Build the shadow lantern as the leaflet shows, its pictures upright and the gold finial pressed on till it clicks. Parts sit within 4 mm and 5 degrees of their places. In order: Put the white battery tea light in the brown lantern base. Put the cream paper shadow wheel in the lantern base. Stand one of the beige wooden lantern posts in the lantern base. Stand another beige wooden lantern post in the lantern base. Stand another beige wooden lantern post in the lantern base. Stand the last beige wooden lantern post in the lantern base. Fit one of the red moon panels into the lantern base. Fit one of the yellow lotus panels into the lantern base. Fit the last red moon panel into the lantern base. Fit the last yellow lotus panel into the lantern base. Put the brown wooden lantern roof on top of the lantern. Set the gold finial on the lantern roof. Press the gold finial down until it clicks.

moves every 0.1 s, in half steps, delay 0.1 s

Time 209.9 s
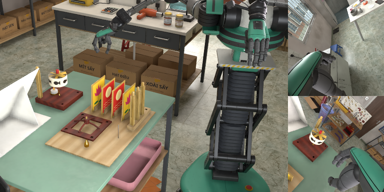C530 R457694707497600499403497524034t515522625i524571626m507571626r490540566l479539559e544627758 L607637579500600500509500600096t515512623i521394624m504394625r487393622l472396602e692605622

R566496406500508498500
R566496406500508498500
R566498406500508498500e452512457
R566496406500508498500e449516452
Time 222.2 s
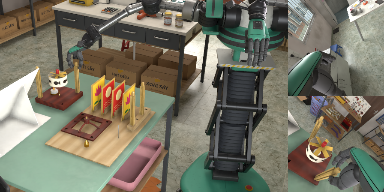C530 R421712701500600500408500538028t515525625i524568626m507569625r490540565l479539560e517631724 L606637579500600500509500600096t515512623i521394624m504394625r487393622l472396602e692605622

R526420488t500497499i500503499m500503500e518474538
R550434472i500503500e521474541
R576462455500502498500t500498500
R591484447
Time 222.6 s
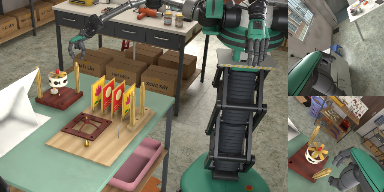C530 R426697698500600500408500539033t515523624i524571625m507571625r490540566l479539560e521626731 L606637579500600500509500600096t515512623i521394624m504394625r487393622l472396602e692605622

R600498443
R602500441
R602500441500502500500
R602500441
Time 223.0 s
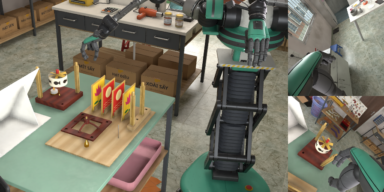C530 R445695687500600500408500539034t515522624i524571626m507571625r490540566l479539560e525620737 L606637579500600500509500600096t515512623i521394624m504394625r487393622l472396602e692605622

R602500443500502498500e503498504
R604500442e498504498
R604500440e492508489
R602502441500502498500
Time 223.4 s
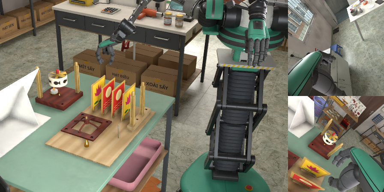C530 R465694675499600500409499541034t515522624i524571626m507571625r490540566l479539560e526619738 L606637579500600500509500600096t515512623i521394624m504394625r487393622l472396602e692605622

R602502441
R602500441
R604500440500502498500
R604502440
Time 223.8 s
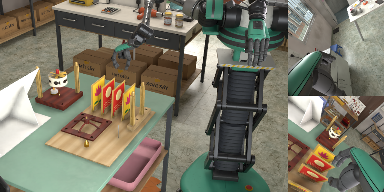C530 R485694663499600500409499542034t515522624i524571626m507571625r490540566l479539560e523621733 L606637579500600500509500600096t515512623i521394624m504394625r487393622l472396602e692605622

R600506443
R593512446
R563526463
R530538483500502498500
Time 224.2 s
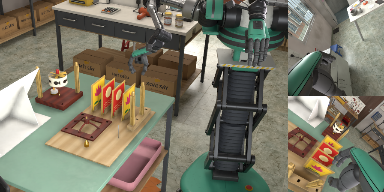C530 R505695651499600500409499542034t515522624i524571626m507571625r490540566l479539560e517625723 L606637579500600500509500600096t515512623i521394624m504394625r487393622l472396602e692605622

R508530497
R502512500500500498500
hold
hold
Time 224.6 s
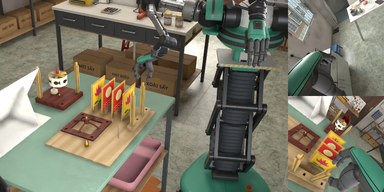C530 R509700649500600500410500543034t515522624i524571626m507571625r490540566l479539560e515627718 L606637579500600500509500600096t515512623i521394624m504394625r487393622l472396602e692605622

R500520500t500503500i500496499m500498500
R500540498500498500500t500502500i500498500m500499500
R500552498t501506499i499496499m500498499r500500498l500500498
R500550498t500502500i500498500m500497500r499500500l501500500
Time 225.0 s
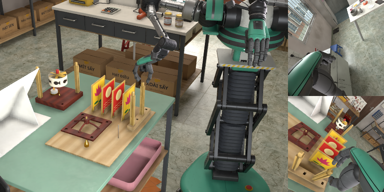C530 R509704649500600500409500542030t515524624i524569625m507570625r490540566l479539560e515628717 L607637579500600500509500600096t515512623i521394624m504394625r487393622l472396602e692605622

R500544500t500503500i500499500m500499500l500500499
R500534500t500499501m500500501r500500501l500500501
R500520500t500501500i500499500m499500500
Rt500505499i499497500m500497500r500500499l500500499
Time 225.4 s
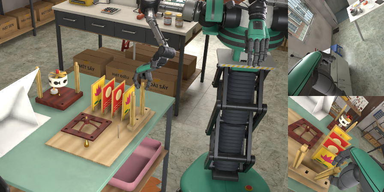C530 R509713649500600500409500542026t515527624i524568625m507569625r490540566l479539559e514630713 L606637579500600500509500600096t515512623i521394624m504394625r487393622l472396602e692605622

Rt500499500i500500501m500498500r500500501l501500500
Rt500501500i500498500
Rt500502501i500495500m500496501r500500501l500500501
Ri500494499m500496500
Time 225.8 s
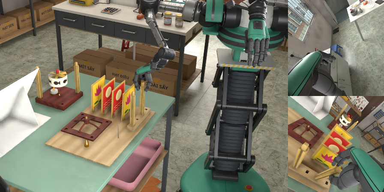C530 R509714649500600500409500542023t515528624i524566626m506567625r490540566l479539559e514630713 L606637579500600500509500600096t515512623i521394624m504394625r487393622l472396602e692605622

Rt500504500i500495500m500495500
Rt500505500i500495500m500494500
Rt500501500i500501500
Rt500502499i500499499m500499499
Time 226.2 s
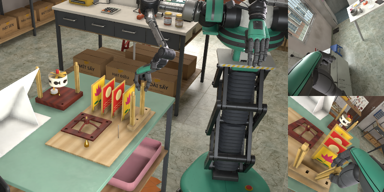C530 R509714649500600500409500542015t515531625i524560626m507561626r490540566l478539560e514630713 L606637579500600500509500600096t515512623i521394624m504394625r487393622l472396602e692605622

Rt500507498i499497499m500499499r500500499l501500499
Rt501511497i499494499m500498498r500500497l501500497
hold
R502498502m499496498r500500497l501500497
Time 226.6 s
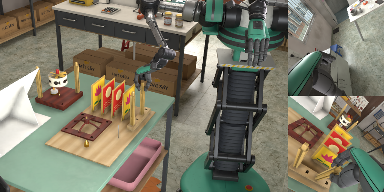C530 R509714649500600500409500542014t515532624i524561626m507561625r490540565l479539558e514630713 L606637579500600500509500600096t515512623i521394624m504394625r487393622l472396602e692605622

R502492502i499494498r500500497l501500497
R500482500r500500497
R500468500r500500497l500500498
R500456500r500500497l500500498
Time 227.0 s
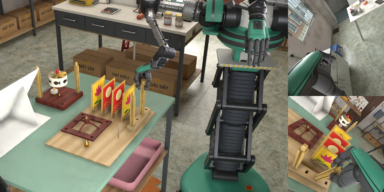C530 R509712649500600500409500542013t515532625i524560626m506560625r490540561l479539555e514630714 L606637579500600500509500600096t515512623i521394624m504394625r487393622l472396602e692605622

R500458502e505498515
R500466500r500501498l500501498
R500482500
hold
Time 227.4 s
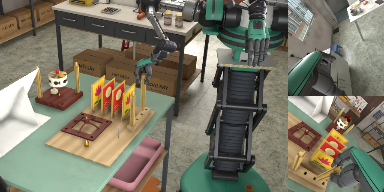C530 R509704649500600500409500542013t515532625i524560626m506560625r490540558l479540553e515629717 L606637579500600500509500600096t515512623i521394624m504394625r487393622l472396602e692605622

Rr499501499l500501499
hold
R502494500
R502474500m500497499r500501499l500501499
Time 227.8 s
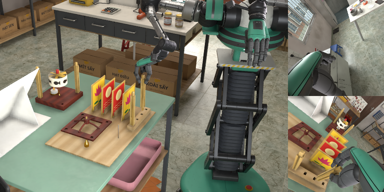C530 R509704649500600500409500542013t515532625i524560626m506560625r490541557l478541552e515628717 L606637579500600500509500600096t515512623i521394624m504394625r487393622l472396602e692605622

R500448500
R500418502
R499396504r500502499
R494386511
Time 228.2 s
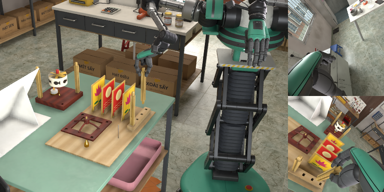C530 R509692649500600500409500542013t515532625i524560626m506560625r490542556l478542551e516627720 L606637579500600500509500600096t515512623i521394624m504394625r487393622l472396602e692605622

R487390520e517470532
R474400539e531446552
R462414555e549424565
R451436571e564428579
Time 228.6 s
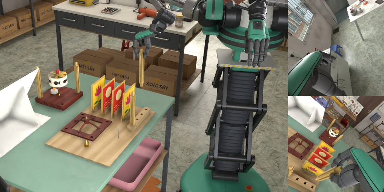C530 R505670654500600500409500542013t515532625i524560626m506560625r490543556l478542551e520621727 L606637579500600500509500600096t515512623i521394624m504394625r487393622l472396602e692605622

R443458584500498502500
R436478592e565490585
R432492594e559510577
R432502594e558514568
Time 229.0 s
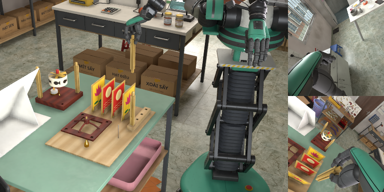C530 R493663671500600499409500541013t515532624i524560626m506560625r490543556l478542551e533611743 L607637579500600500509500600096t515512623i521394624m504394625r487393622l472396602e692605622

R432504594500500500500e549536561
R434504594e535566555
R437506596498498502500e530586548
R435506596e520612535
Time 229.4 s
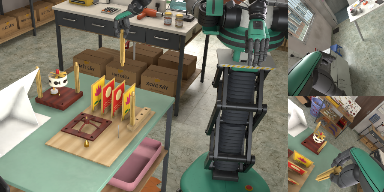C530 R480664691500600499409501541013t515532624i524560626m506560625r490543556l478542551e543619756 L607637579500600500509500600096t515512623i521394624m504394625r487393622l472396602e692605622

R435506596e507640515
R434506594e497644494 Le498498500
R434506592e495620481
R434508592e497582480
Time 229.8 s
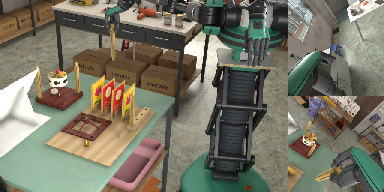C530 R467665710500600498408501540013t515532624i524560626m506560625r490543556l478542551e546644760 L606637579500600500509500600096t515512623i521394624m504394625r487393622l472396602e692605622

R434504594500500502500e498544486
R434502594e497516492
R435502596e490506491
R434502594500498502500e489498492
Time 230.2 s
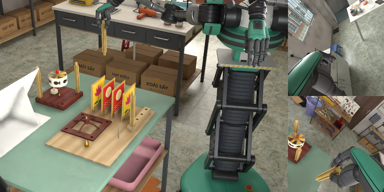C530 R453667729500600498408501539013t515532624i524560626m506560625r490543556l478542551e545656757 L606637579500600500509500600096t515512623i521394624m504394625r487393622l472396602e692605622

R434502592
R432502592
R432502592501500504500t500509497i499494498m500498499
R432500592
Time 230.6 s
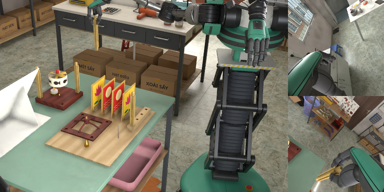C530 R440668749500600497408501538013t515532624i524560626m506560625r490543556l478542551e541653755 L606637579500600500509500600096t515512623i521394624m504394625r487393622l472396602e692605622

R434500590
R444500576
R456498556501500504500
R476496528
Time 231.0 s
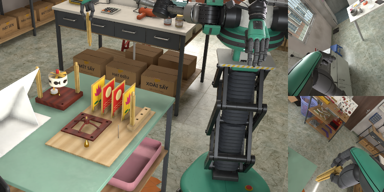C530 R429669766500600497407501538013t514532624i524560625m506561625r490543556l478542551e533646749 L606637579500600500509500600096t515512623i521394624m504394625r487393622l472396602e692605622

hold
R497494496
Rt502509498
hold
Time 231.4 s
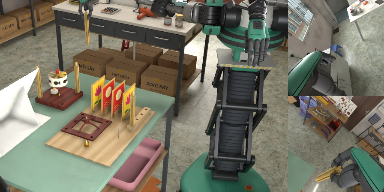C530 R427669769498600497407500538013t514532624i524560625m506561625r490543556l478542551e530643747 L607637579500600500509500600096t515512623i521394624m504394625r487393622l472396602e692605622

B504498500
B510495500
B517491499
B524487499
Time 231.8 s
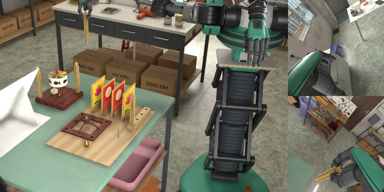C530 R426668767498600497407499538013t514532624i524560626m506561625r490543556l478542551e529643745 L605636578499600499509501600096t515512623i521394624m504394625r487393622l472396602e691605621

B531483499
B537481499
B541479499
B545477499
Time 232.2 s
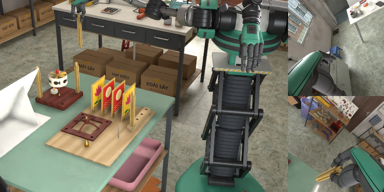C530 R417669755498600497408499538013t514532624i524560626m506561625r490543556l478542551e522643734 L596637564500600500510500600096t515512623i521394624m504394625r487393622l472396602e683605610

B547475498
B548474498
B548474498
B547476499
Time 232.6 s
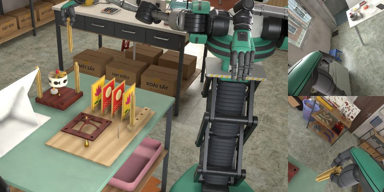C530 R405668737498600497408499539013t514532624i524560626m506561625r490543556l478542551e511643717 L584637546500600500510500599096t515512623i521394624m504394625r487393622l472396602e671605592

Rt503509498 B544477499
B540479499
B535482498
B529485499
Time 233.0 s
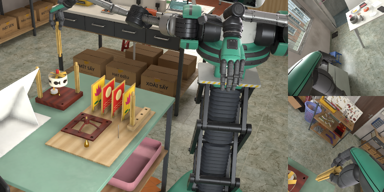C530 R395669721498600497408499539014t515532624i524560626m506561625r490543556l478542551e500643701 L572637530500600500511500599096t515512623i521394624m504394625r487393622l472396602e660605575

B522488499
B515492500
hold
hold
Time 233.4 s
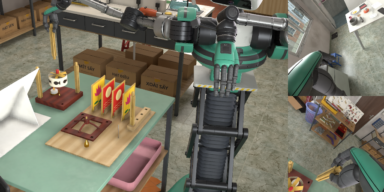C530 R389669714498600498408499539014t515532624i524560626m506561625r490543556l478542551e494643692 L567637522500600500511500599096t515512623i521394624m504394625r487393622l472396602e653605565

hold
hold
hold
hold
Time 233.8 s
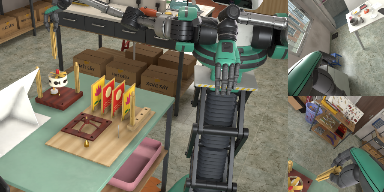C530 R390668715498600497408499539014t515532624i524560626m506561625r490543556l478542551e494643691 L568636523500600500511500599096t515512623i521394624m504394625r487393622l472396602e653605565

hold
hold
hold
hold
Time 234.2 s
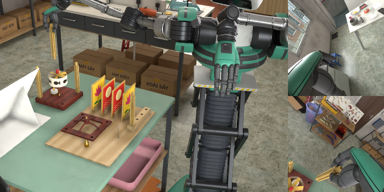C530 R390669714498600497408499539014t515532624i524560626m506561625r490543556l478542551e494643691 L567637522500600500511500599096t515512623i521394624m504394625r487393622l472396602e653605565

Rt501509498i499493498m500498500
R500508500
R498530500
R498556502
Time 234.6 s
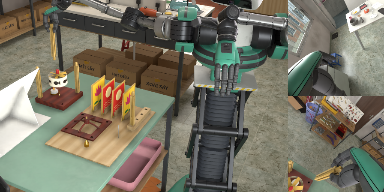C530 R390670715498600497408499539014t515532625i524560626m506561626r490543556l478542551e494643691 L567637522500600500511500599096t515512623i521394624m504394625r487393622l472396602e653605565

R499580504
R499592504498502500500
R500596502
R500594500
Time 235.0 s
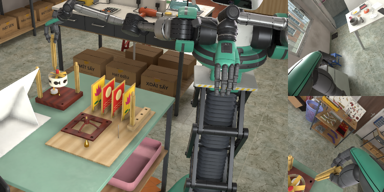C530 R389686715498600497408500540014t515532625i524560626m506561626r490543556l478542551e495650691 L567637523500600500511500599096t515512623i521394624m504394625r487393622l472396602e653605565

R502592498
R502584500
R500568500
R500546500
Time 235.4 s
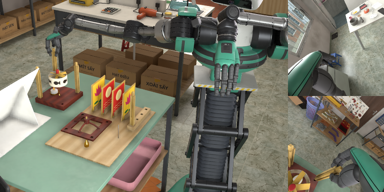C530 R390704715498600497408500540014t515532625i524560626m506561626r490543556l478542551e496658689 L567637523500600500511500599096t515512623i521394624m504394625r487393622l472396602e653605565

R500522500
hold
hold
hold
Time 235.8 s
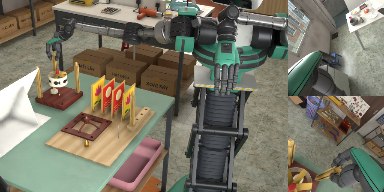C530 R389709715498600496408500540014t515532625i524560626m506561626r490543556l478542551e496660688 L567637523500600500511500599096t515512623i521394624m504394625r487393622l472396602e653605565

hold
R500500498504500499500
R500502498508500499500
hold
R500502500
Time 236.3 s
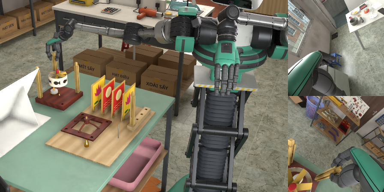C530 R389709715498600499408499540014t515532625i524560626m506561626r490543556l478542551e496661688 L567637523500600500511500599096t515512623i521394624m504394625r487393622l472396602e653605565

R500506500
R500508500
R502506500
hold
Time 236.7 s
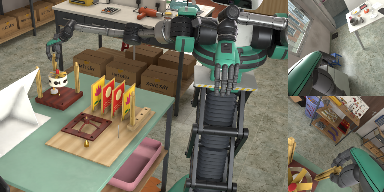C530 R389710715499600500408499540014t515532625i524560626m506561626r490543556l478542551e495661688 L567637523500600500511500599096t515512623i521394624m504394625r487393622l472396602e653605565

hold
hold
R500506500
R500516500
R500520500
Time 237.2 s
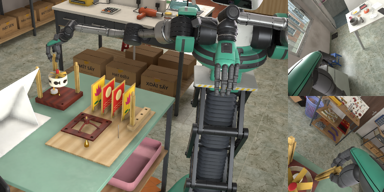C530 R390711715498600500408499540014t515532625i524560626m506561626r490543556l478542551e496661688 L567637523500600500511500599096t515512623i521394624m504394625r487393622l472396602e653605565

R500518500502500500500
R500510500
hold
hold
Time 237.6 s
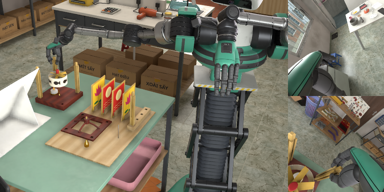C530 R389714715499600501408498540013t515532625i524560626m506561626r490543556l478542551e495662687 L567637523500600500511500599096t515512623i521394624m504394625r487393622l472396602e653605565

Rt500505499i499496499m500499500
Rt500501500i500499500m500499500
Rt500499500i500501500m500501500
Rt500498500i500502500m500502500
Rt500498500i500503500m500503500
Rt500497500i500503500m500503500
R500500500t501495500i500506500m500506500r500498504l500499503
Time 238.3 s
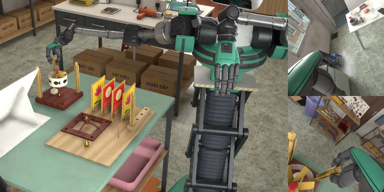C530 R390714715499600501408498540018t514530625i524563626m506563626r490543556l478542551e495662687 L567637523500600500511500599096t515512623i521394624m504394625r487393622l472396602e653605565

Rr500499503
Rr500498507l501498506
Rr500499504l500499504
Rr500500504l500500503
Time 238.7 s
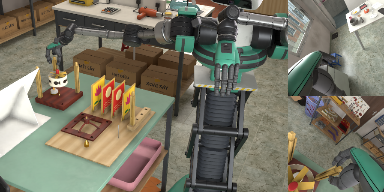C530 R390715715499600501408498540028t515525625i524568626m506569626r490542560l478541554e495662687 L567637523500600500511500599096t515512623i521394624m504394625r487393622l472396602e653605565

Rt500500499r500500502l500500502
R500490500r500500502
R500476500
R500452500r500500502l501500501
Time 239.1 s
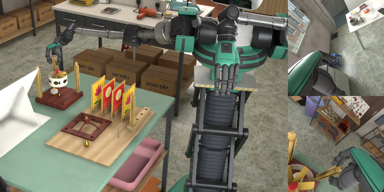C530 R389714715499600501408498540028t515525624i524569626m506569626r490541564l478540558e495662687 L567637523500600500511500599096t515512623i521394624m504394625r487393622l472396602e653605565

R500426500r500499501
R500418500r500499501
R500424500l500499501
R500448498
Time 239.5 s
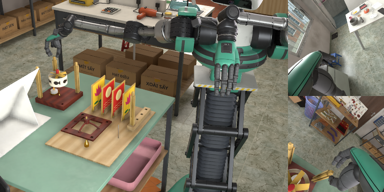C530 R389702715499600501408498540029t515525624i524569626m506569626r490540566l479540559e496658689 L567637523500600500511500599096t515512623i521394624m504394625r487393622l472396602e653605565

R500474498
hold
hold
hold
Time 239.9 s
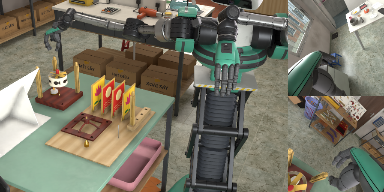C530 R389695715499600501408499540029t515525624i524569626m506569626r490540566l479539560e496656690 L567637523500600500511500599096t515512623i521394624m504394625r487393622l472396602e653605565

B497502500
B488508500
B476515500
R508496509 B466521500
